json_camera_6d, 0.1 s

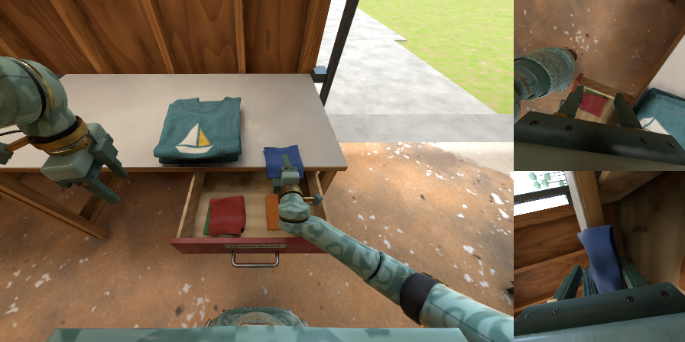R 93 -14 622, 0 -62 79, 0 79 62, 66. L -303 29 391, 0 62 79, -18 -77 61, 56. Base. Head 0 52. Camera 1296, 0 -62 -78
{"right": {"position": [0.093, -0.014, 0.622], "rotation": [1.000, -0.003, 0.001, 0.001, 0.786, 0.618], "gripper": 0.066}, "left": {"position": [-0.303, 0.029, 0.391], "rotation": [-0.984, 0.142, -0.111, -0.180, -0.772, 0.609], "gripper": 0.056}, "base": [0.000, 0.000, 0.000], "head": [-0.001, 0.900]}

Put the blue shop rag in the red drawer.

{"right": {"position": [0.093, -0.010, 0.615], "rotation": [1.000, -0.002, 0.001, 0.001, 0.775, 0.632], "gripper": 0.063}, "left": {"position": [-0.303, 0.029, 0.391], "rotation": [-0.984, 0.141, -0.111, -0.180, -0.772, 0.609], "gripper": 0.056}, "base": [0.000, 0.000, 0.000], "head": [-0.001, 0.899]}
